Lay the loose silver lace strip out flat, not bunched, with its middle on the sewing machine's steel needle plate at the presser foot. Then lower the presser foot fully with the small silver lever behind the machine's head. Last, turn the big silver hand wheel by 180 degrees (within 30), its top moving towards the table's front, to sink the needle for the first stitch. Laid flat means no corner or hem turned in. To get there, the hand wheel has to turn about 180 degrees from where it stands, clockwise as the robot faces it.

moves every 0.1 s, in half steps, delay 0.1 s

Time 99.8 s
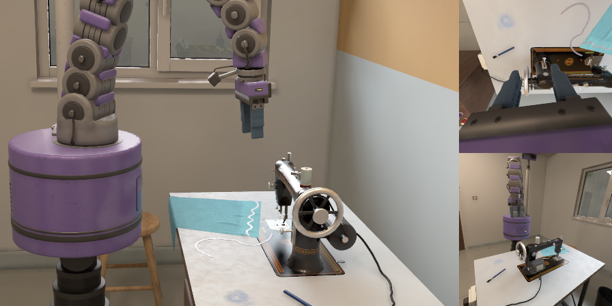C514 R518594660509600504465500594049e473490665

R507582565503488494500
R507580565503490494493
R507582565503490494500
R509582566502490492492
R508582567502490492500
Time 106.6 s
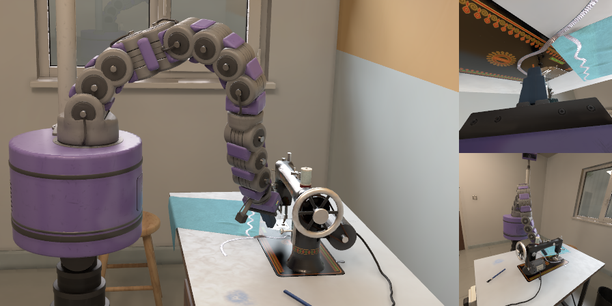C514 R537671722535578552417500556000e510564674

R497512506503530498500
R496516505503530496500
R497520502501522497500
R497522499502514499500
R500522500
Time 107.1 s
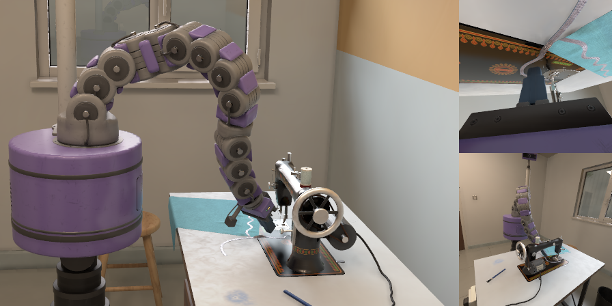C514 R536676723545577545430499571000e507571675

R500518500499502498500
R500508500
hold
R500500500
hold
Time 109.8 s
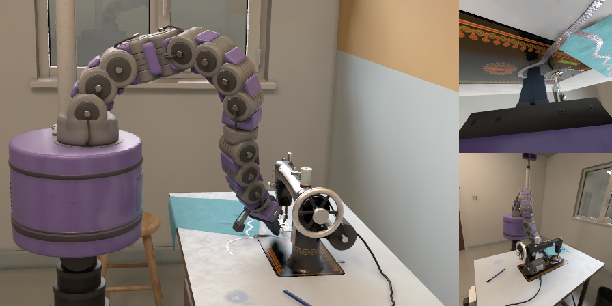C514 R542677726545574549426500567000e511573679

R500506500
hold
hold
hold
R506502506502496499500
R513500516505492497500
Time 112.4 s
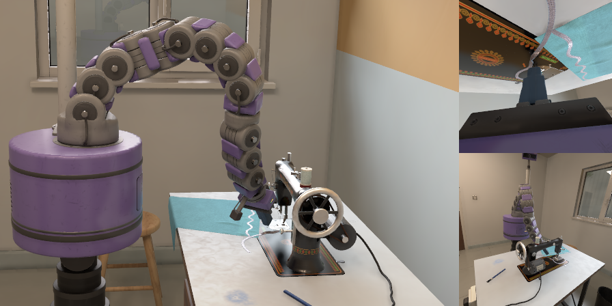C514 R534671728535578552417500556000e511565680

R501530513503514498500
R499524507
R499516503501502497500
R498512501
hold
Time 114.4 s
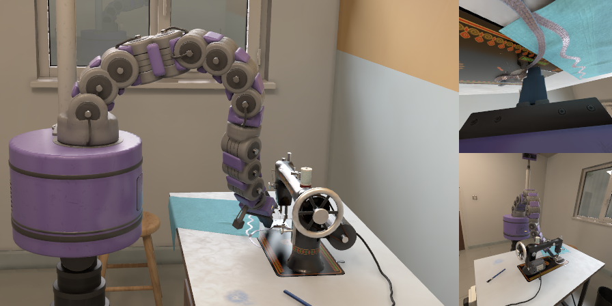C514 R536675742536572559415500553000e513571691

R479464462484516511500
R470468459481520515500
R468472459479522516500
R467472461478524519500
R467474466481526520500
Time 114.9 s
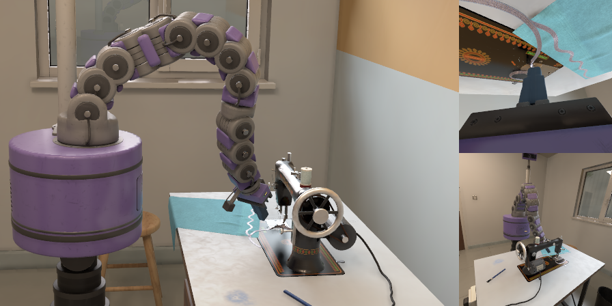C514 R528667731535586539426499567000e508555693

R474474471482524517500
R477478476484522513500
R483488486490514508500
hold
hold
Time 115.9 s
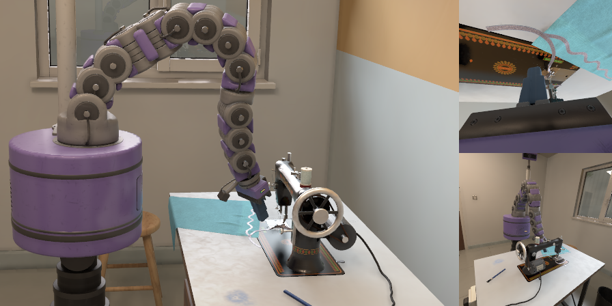C514 R535669722539587532437499578000e509556688

hold
Re497508490
hold
hold
hold
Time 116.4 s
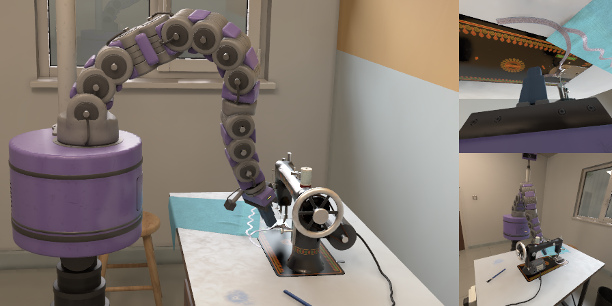C514 R536669720540586532437500578000e509558686

R483496510495506503500
R465492520487512505500
R448488527479518507500
R445486528474522507500
R448486534473524508500
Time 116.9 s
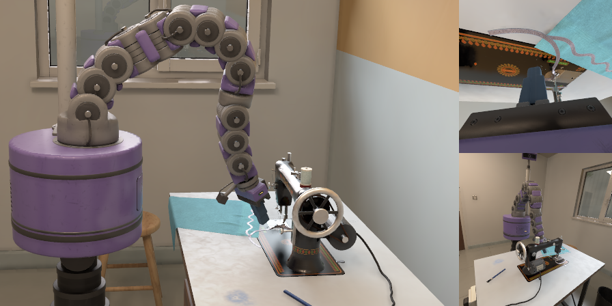C514 R528668725539590519445506583000e505551711

R452490538474524510500
R470492540477520508500
R484494537482516505500
R492494534485514506500
R493494533487512505500
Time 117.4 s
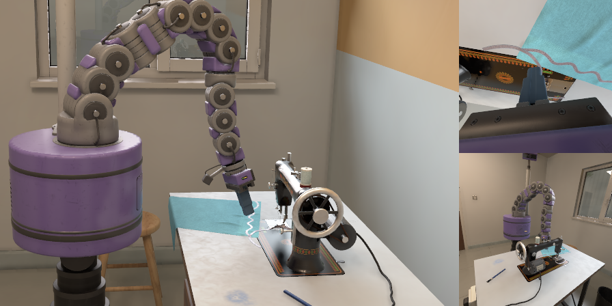C514 R520666736532594492461521590000e490548748

R495494528490510503500
R498496524493508504500
R501496522493508504500
R496498521493508504500
R492498523493508504500e460524511
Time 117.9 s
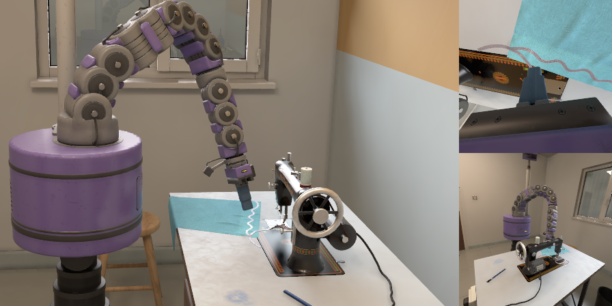C514 R520666743529594482467527591000e475553761

R495498519491508505500e482516501
R500498525490510506500e509512495
R510498534486512508500e539512487
R518498536483514507500e560516485
R532496537485514506500e580520487
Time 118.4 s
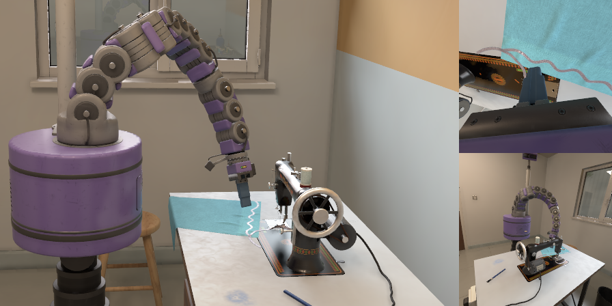C514 R519667752520592467475537589000e478557760

R548496537487516505500e593528494
R557498532486516503500e592542506
R565504530486514503500e585554517
R576508526487512505500
R586516514490508503500
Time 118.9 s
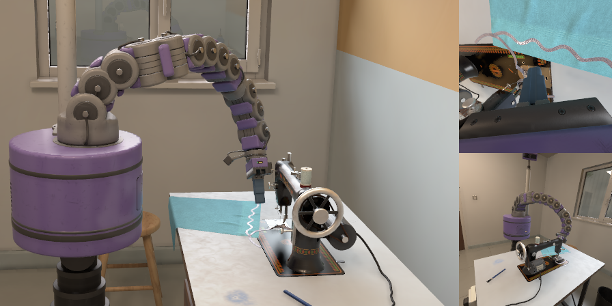C514 R535667761510588453485548586000e501569761

R592520501496504500500
R583522488
R571524476500500500500e528546514
R554522470
R538516470
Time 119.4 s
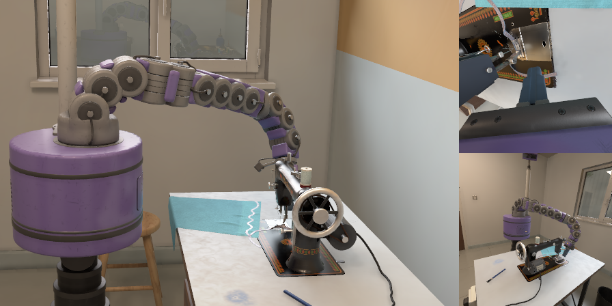C514 R554673758507587450487550586000e511586760

R524512473
R508502489
hold
hold
hold
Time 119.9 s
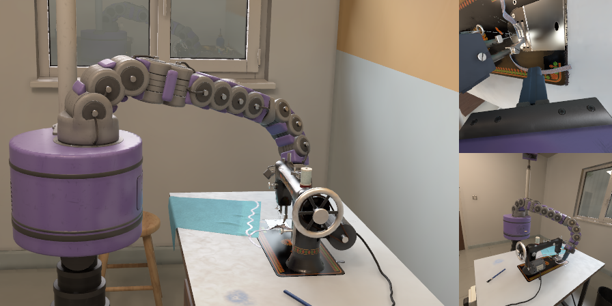C514 R559676754508587450487550586000e513588758

R501500497502488499500
R504504495503478501500
R504506495503478501500
R503512496503484501500
R501510497502490499500
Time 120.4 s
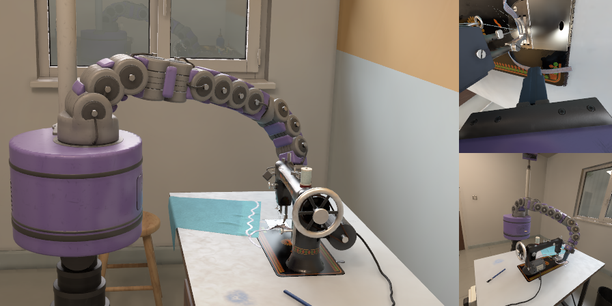C514 R560678753514587453474549583000e512585758

R502506499502496499500
hold
R497500499
R497498499
hold
R499498498
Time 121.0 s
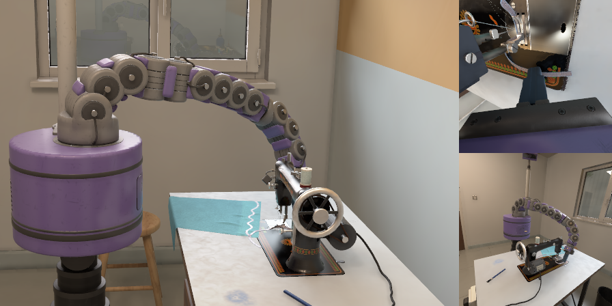C514 R560679753515587454473548583000e512586757

R504498500500498500500
R511498503500496500500
R515498506500496500500
R516498505500496500500
R515498503500494500500
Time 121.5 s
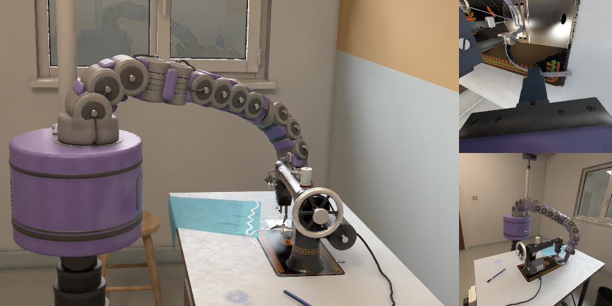C514 R563679754516587454471549582000e513589757

R515498503
R509498500502498499500
hold
hold
hold
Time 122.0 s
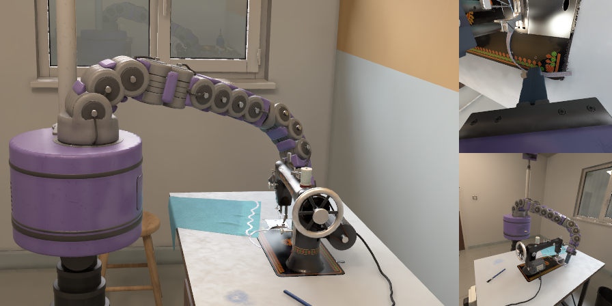C514 R566679755517588455469548582000e513591757

R490486503e497490511
R480474509e494470517
R461464520
R438464528
R422464525502500499500
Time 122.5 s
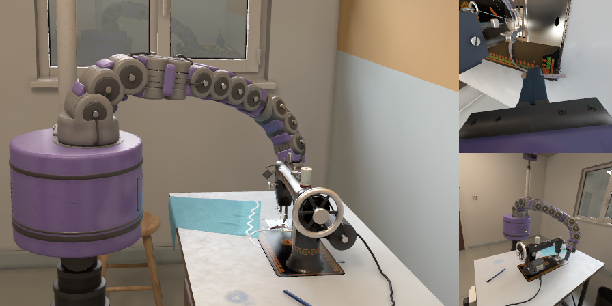C514 R555673760518588455469548582000e509579762

R411470517504498500500
R406472509506494499500
R408476494509490500500e438436505
R416482481511488499500e436446497
R431488470515486498500e440454495
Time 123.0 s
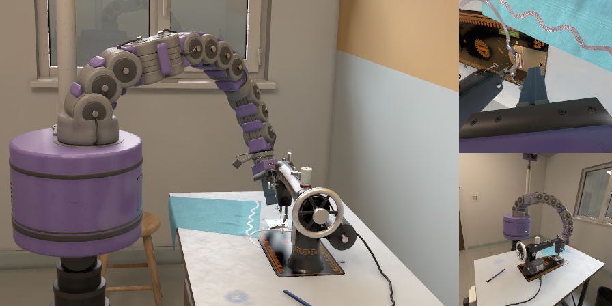C514 R532667760524590464463543582000e494561766

R436490472518482499500e439460497
R444492465520480498500e439470493
R450494459521478497500
R466494452525476495500
R474500450526474497500
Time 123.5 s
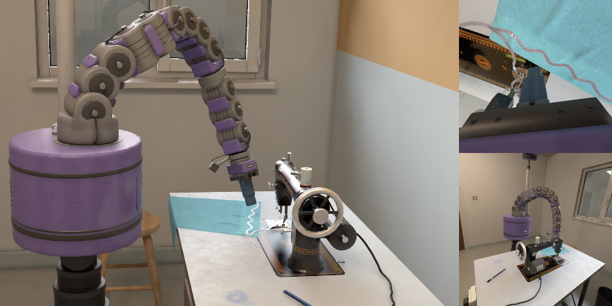C514 R520667751531594485449530581000e479552763

R491500448526472497500
R502502446527472494500
R506504444527472494500
R506506444525472495500
R512504452528472496500
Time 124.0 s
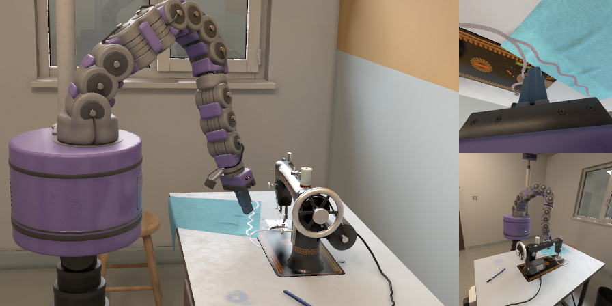C514 R521668736536591519429514569000e488554744

R515506457528472496500
R522506474527472494500e564524389
R530506492527472494500
R538506502527472494500
R539506508527472494500
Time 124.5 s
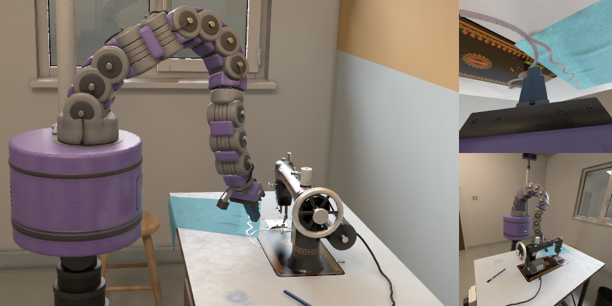C514 R529670732531581549413503550000e502560716

R534504511525476495500
R530504508520480495500
R518500504511488496500
R509498500
hold
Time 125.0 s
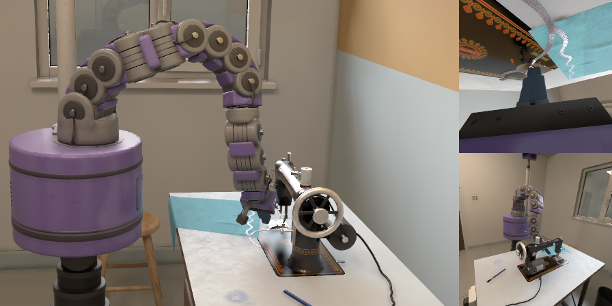C514 R534671734527574562408500539000e509566701

R500498500500500500500
hold
hold
R510504506503512498500
R524510514505526497500
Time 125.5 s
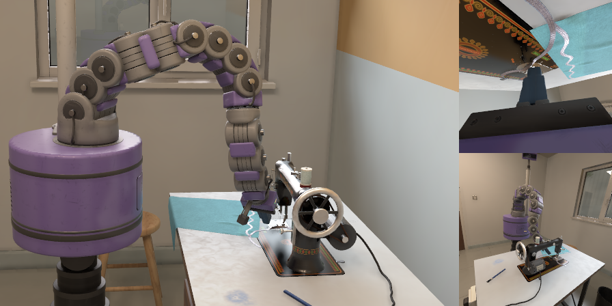C514 R535671734529573562409500542000e509567701

R530514517507532496500
R532514516509532495500
R528514517506526494500
R519514517503520496500
R507510517501512497500
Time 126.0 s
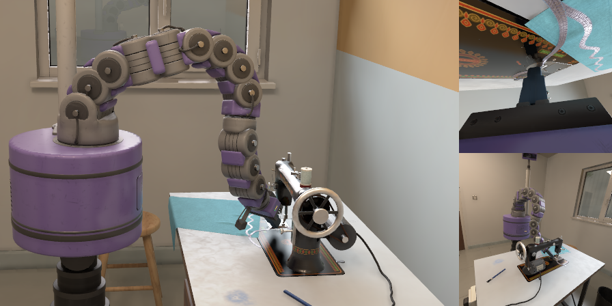C514 R543677739547569556424500565000e509574708

R497504515502506499500
R492500514
R489500513
R490500508
R495500503
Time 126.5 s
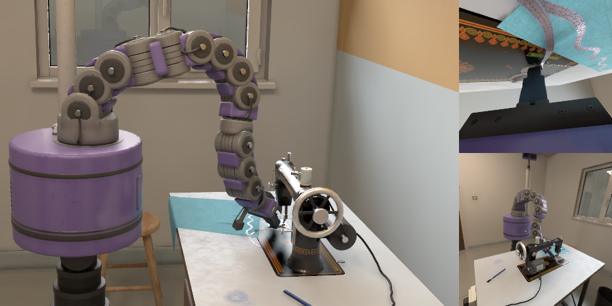C514 R541678742548568555425500566000e508576712

R497500499
hold
hold
R495492491
R490486483498500501500
R485480469493500504500
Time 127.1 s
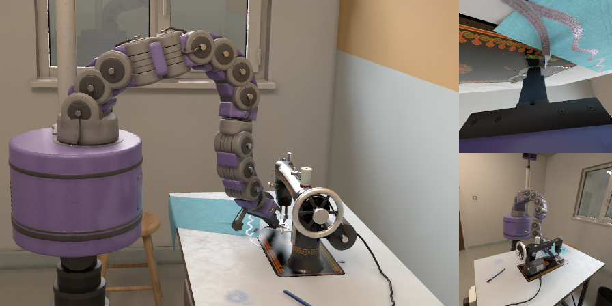C514 R540677741548569555425500566000e508575712

R480478456490500508500
R477474442486502512500
R477472435482504517500
R480476436480506518500
R482480439480508518500
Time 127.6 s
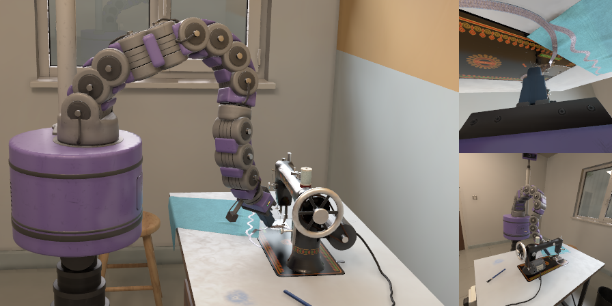C514 R535671728541579546426500567000e507562708

R484484451482510517500
R487490464484510513500
R494494481490506508500
Re498496505
hold
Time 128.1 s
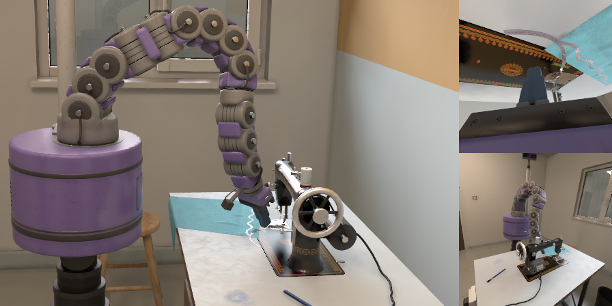C514 R532669718534588533431500572000e506555708

hold
R500504525510498492500
R501510552516496484500
R503514567521494479500
R504514573522492478500
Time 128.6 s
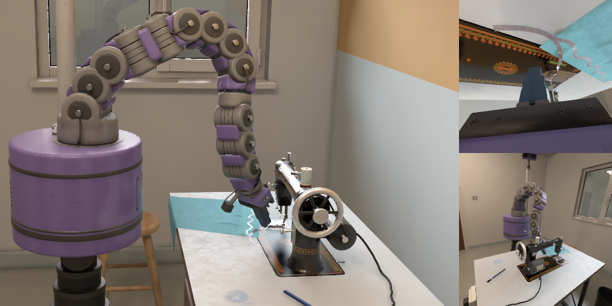C514 R533671725540583540429500571000e505562713

R511516569520494482500
R517514564517498486500
R517514550512500489500
R513514536508500493500
R513510523
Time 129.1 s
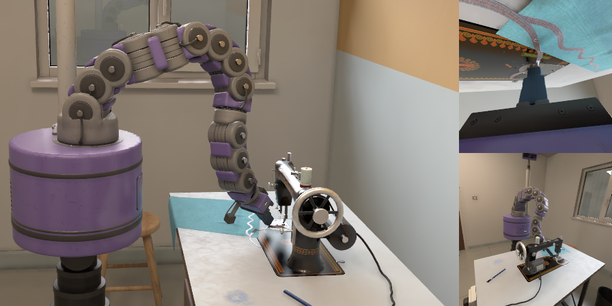C514 R537675742549570552427500568000e505573718

R509508511
R502508503
R497506499
hold
hold
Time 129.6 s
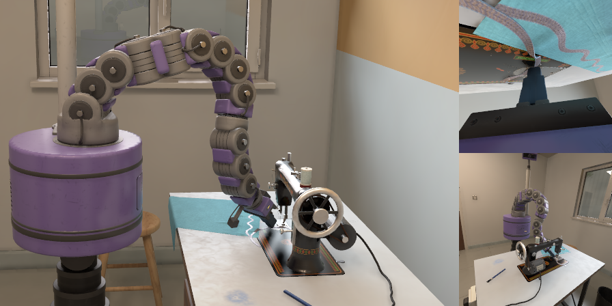C514 R539678744549569553427500568000e505576718

hold
R497500502500498500500
R497500506500496500500
R497500506500494500500
hold
R494496497500496500500
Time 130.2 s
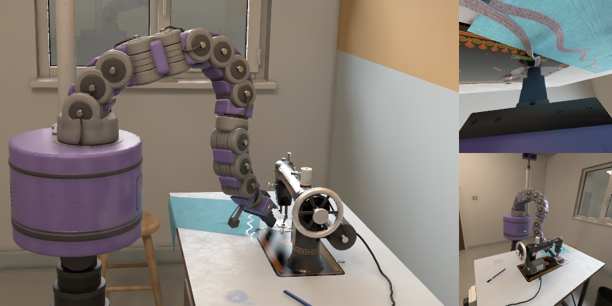C514 R539678746548569554425500566000e506576718

R491490491
R488484482498494501500
R483480473497490502500
R479476459494484506500
R478476448492480507500
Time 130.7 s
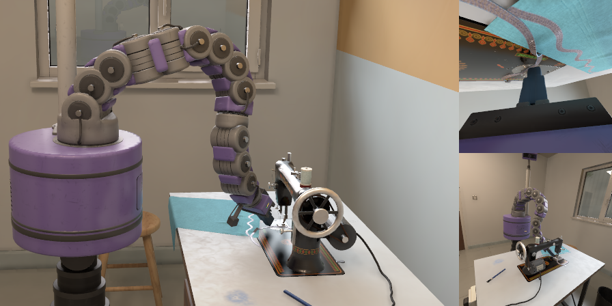C514 R535674740542572556420500560000e505571714

R480478440488482507500
R480482440484488509500
R488488463489494509500
R498492488
hold
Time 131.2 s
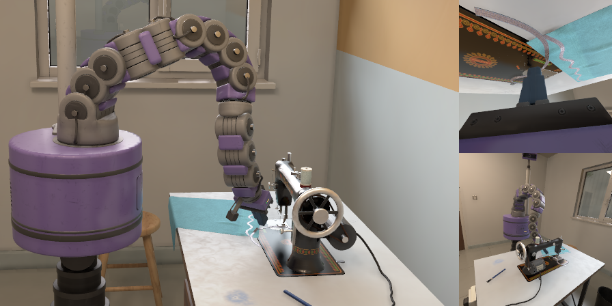C514 R531671729532579553414500552000e506563707

R500498500
R498496501
R490492503494508501500
R480486505488516502500
R471480509482522505500
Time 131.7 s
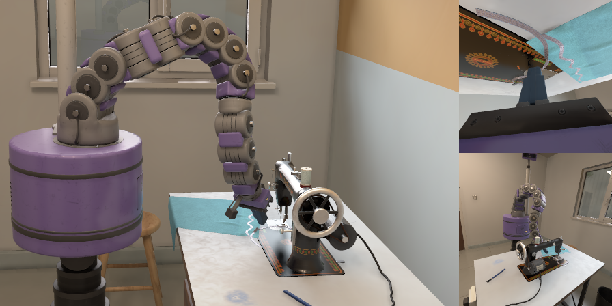C514 R529669730534581548418501557000e503561713

R465478508478526510500
R465474511475528509500
R465472511475528509500
R467474514475530509500
R474472519477530508500
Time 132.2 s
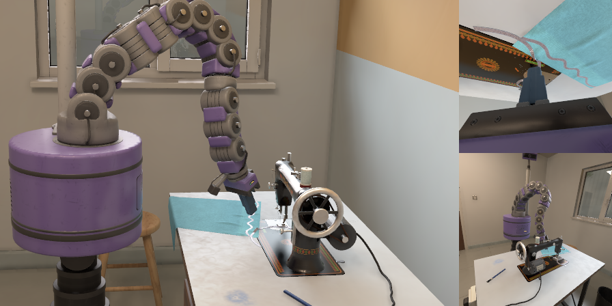C514 R521663732535591521434508575000e492549735

R483470528477530508500
R492470534475530509500
R497468540476530511500
R501468543476528511500
R504466544475528509500
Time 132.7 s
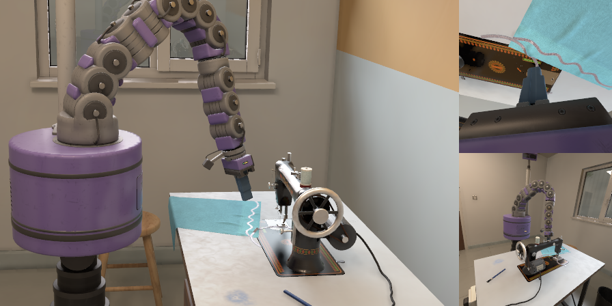C514 R519656742529595493455520587000e484539752

R505466545477530508500
R515464547477530508500
R527464549477528508500
R542466547479524507500
R556464542483522507500
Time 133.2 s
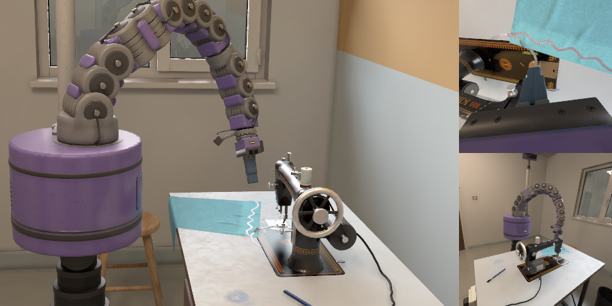C514 R525647755516593467476536590000e485538763

R567468534485520506500e577524510
R576470526488516502500e574528514
R587472516488514502500e569542512
R603474500
R599482484497502499500
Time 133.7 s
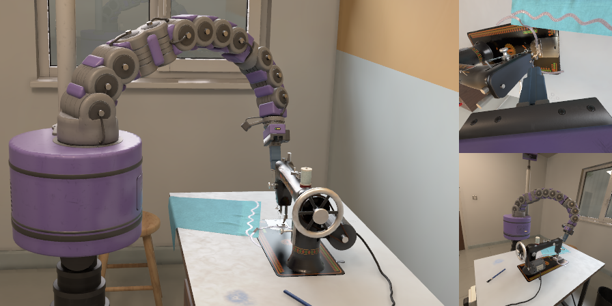C514 R546640762506590456486544589000e503546764

R583488465
R565496448
R543502437
R521506440
R508502466
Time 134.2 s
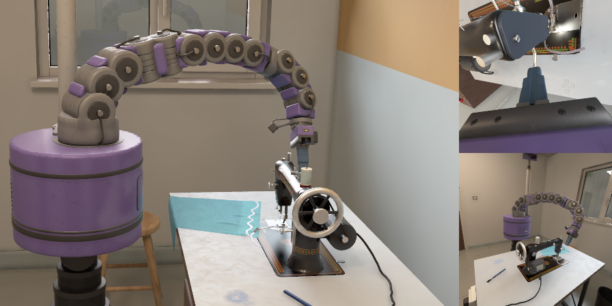C514 R561640749506590456486544588000e512550755

hold
hold
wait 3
R498496497
hold
hold
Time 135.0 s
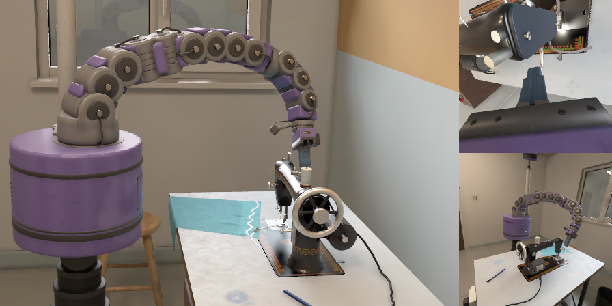C514 R561639748507590456486545588000e512550755

R498514497
R497530495
R499540494
R498540497
R499538498
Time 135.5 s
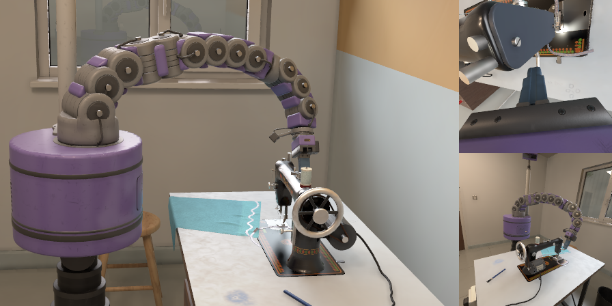C514 R561648747507589456486545588000e514556755

R499536498
R499530498
R499526498
R500520496
hold
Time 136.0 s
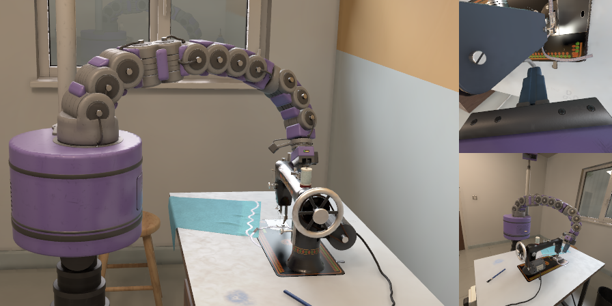C514 R562654748507589456486545588000e514562756

hold
hold
R498480492
R498448492
R501414493
R502398492502502499510
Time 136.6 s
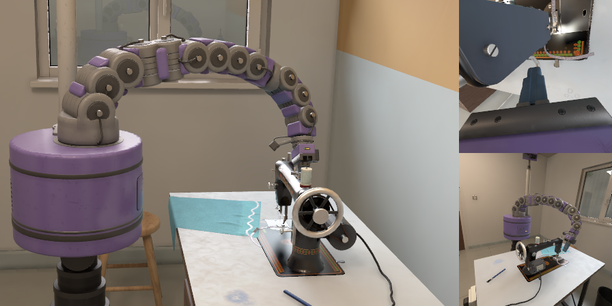C514 R561648747507589456486545588000e513554754

R507404476504502503506
R509420454506502506507
R511436430511502508500
R512452411515502510510
R514462403515502510500
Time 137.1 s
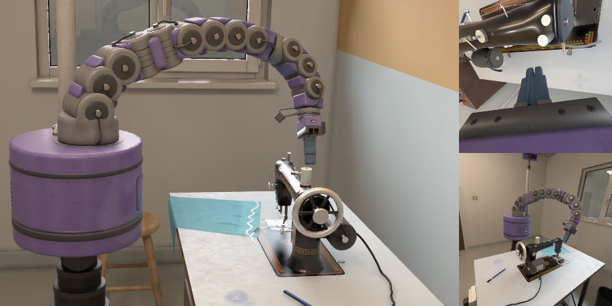C514 R564627736503593462485538591002e515535740

R515472400513502511514
R511484397513502511500
R512492395514502508513
R511496393514502508500
R511496393514502508505
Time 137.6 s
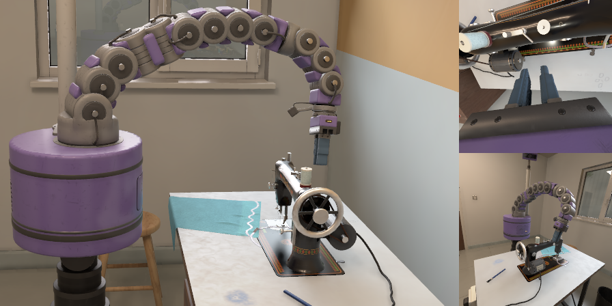C514 R568622705493597476484523596020e522531715

R512496395512502509500
R511498393512502509504
R509500394514500508500
R509500394513502507504
R511498400511502508500
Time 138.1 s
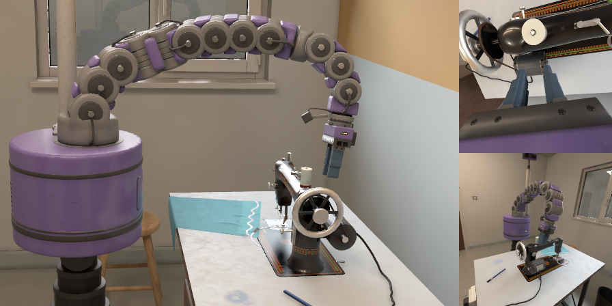C514 R570622680486598488484510598033e527536691

R512498406511500508503
R508500415510500506500e526556428
R505498426507502505500e521548427
R500500454505502504500e514540451
R502498483503500501500e509526479
